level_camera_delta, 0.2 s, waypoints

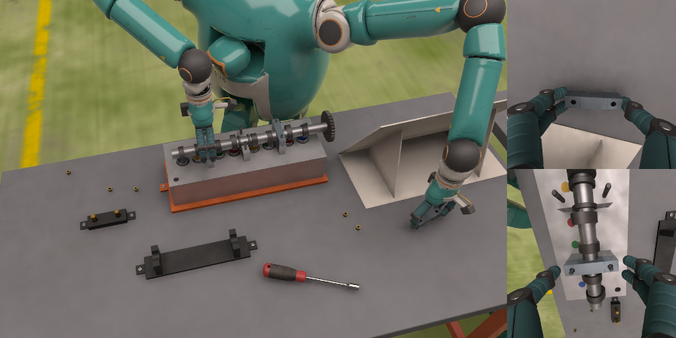R -128 832 752, 0 100 0, 18 0 -98, 90, tips 0 -54 146, 12 53 147, -12 53 147. L 436 965 613, 0 100 0, -86 0 -50, 73, tips 0 49 145, 12 -42 147, -12 -42 147. Base. Camera 991, -1 78 62, 100 1 0

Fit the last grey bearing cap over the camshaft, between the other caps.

R490483506500500500501t500500500i500500500m500500500 L487478500500506500486t500490500i500509499m500506500 B500500500
